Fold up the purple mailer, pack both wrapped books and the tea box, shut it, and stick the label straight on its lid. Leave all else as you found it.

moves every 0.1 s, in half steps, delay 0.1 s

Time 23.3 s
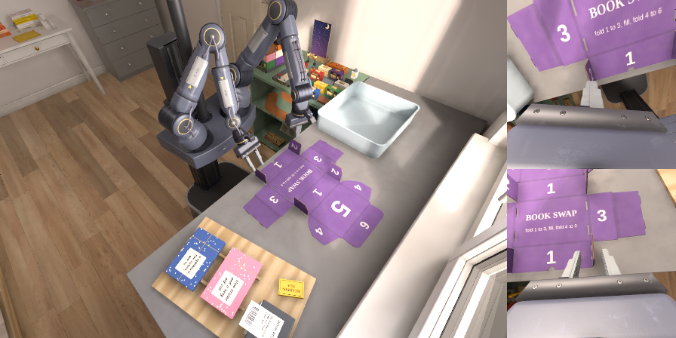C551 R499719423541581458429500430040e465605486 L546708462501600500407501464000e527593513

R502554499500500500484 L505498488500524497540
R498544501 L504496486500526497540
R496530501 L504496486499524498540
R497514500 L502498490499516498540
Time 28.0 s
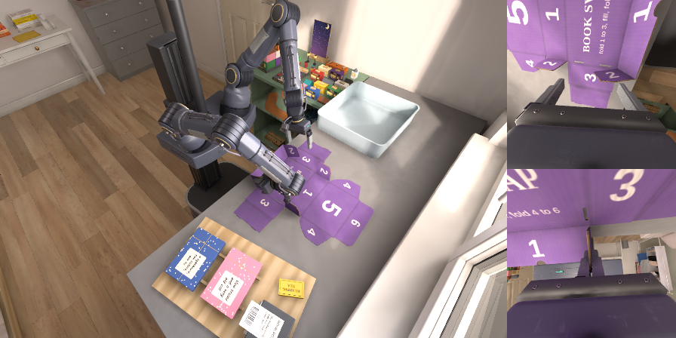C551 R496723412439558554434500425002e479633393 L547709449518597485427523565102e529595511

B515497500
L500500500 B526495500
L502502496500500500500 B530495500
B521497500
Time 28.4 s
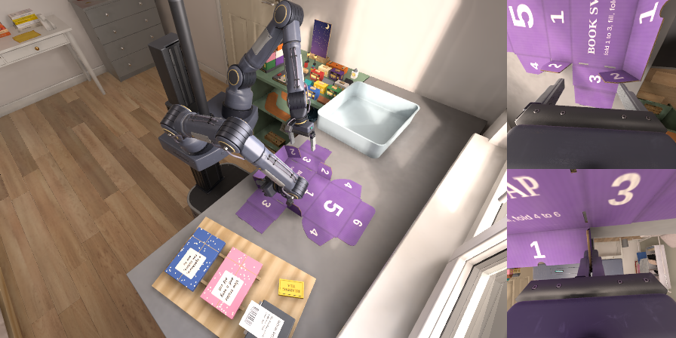C551 R500724408438556555434501425003e483635389 L552709444518597485427524565102e533595507

hold
L494494508
hold
hold
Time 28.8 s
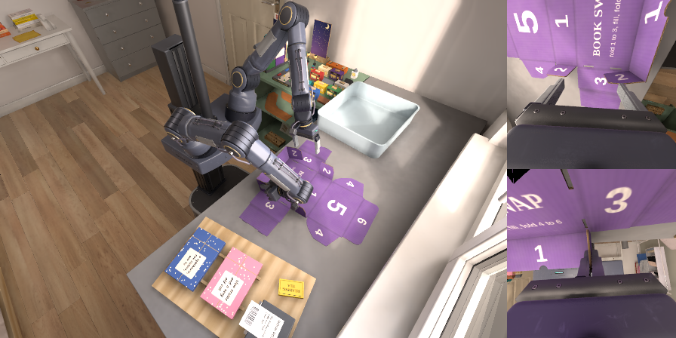C551 R502725405439558554434501425003e486634385 L554709442518597484428524565102e536595504

hold
hold
hold
R498498501500500500500 L486508511499494498500
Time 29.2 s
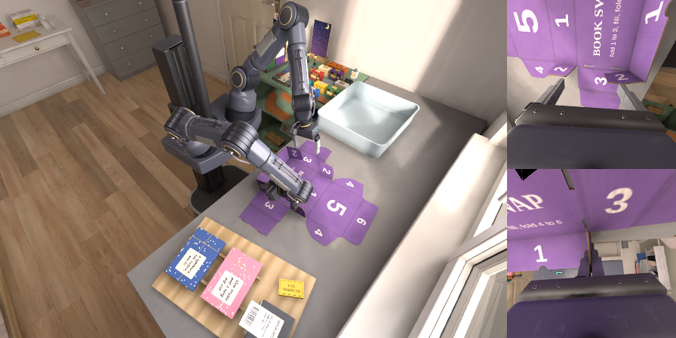C551 R502725405438557554434501425002e486634385 L555709441518597485427524565102e536595503

L475518520496488498500
L478522518496490498500
R498502501500500500538 L492522506
R502502499 L503516497
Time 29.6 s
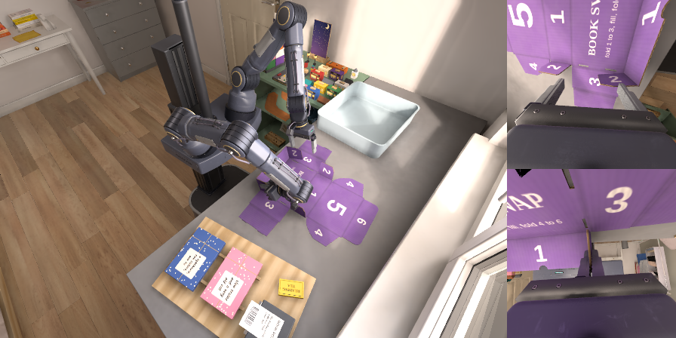C551 R502725405439557554434501425002e486634385 L552712444520597484424526560102e534594502

R505504496 L508508494
R506504495 L511504491
R511506491497500500500 L512508490
R525500480492498494500 L512510490
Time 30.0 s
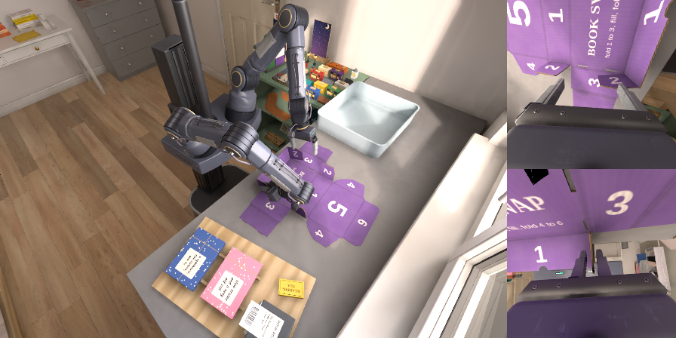C551 R504726404439557554434501425025e487635385 L553714442519597484424525560102e536595500

R543496464484496484500 L512510490
R560492450480496475500 L512510490
R569494443476494471500 L509510492
R579502435474494472500 L506510498497498497500
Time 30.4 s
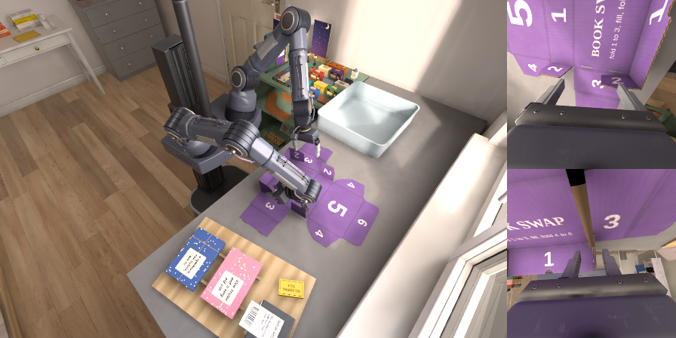C551 R515725394447572544437501423040e488634387 L556715440519597485424524560101e538597498

R589510429474496472500
R591522428480498475500
R586528429482498478500 L498508501497500497500
R576532438486500483500
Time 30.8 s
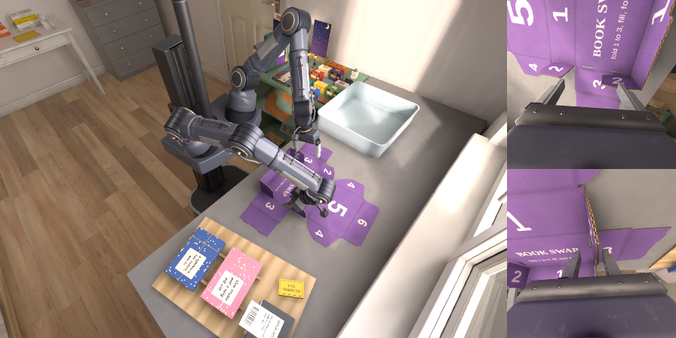C551 R532728382459585533438500421040e491639389 L556715440519597485424525560101e538597498

R559526452489500486500
R532518473494500492500
R511506491
hold
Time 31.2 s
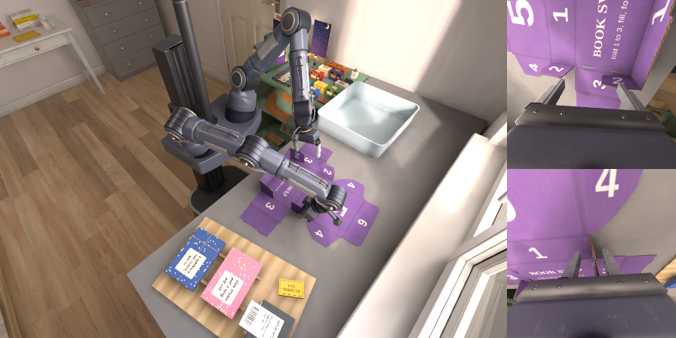C551 R542732373465590527438500421040e496655391 L556715440519597484424525560101e538597498

hold
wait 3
R497498503
hold
hold
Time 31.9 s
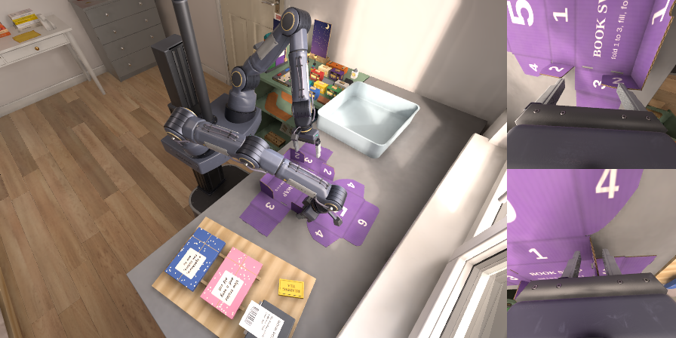C551 R542732373465590527438500421040e496655391 L556715440519597484424525560101e538597498

hold
R502498496500500500483
R506498492500500500460
hold
